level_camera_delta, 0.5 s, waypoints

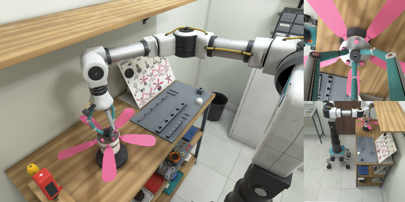R -182 575 533, 1 100 0, -63 0 78, 34, tips 0 -23 199, 20 12 200, -20 12 200. Base. Camera 1544, 0 61 79, 100 0 0

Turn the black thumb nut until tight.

R500503500499391500499t500500500i500499500m500500500
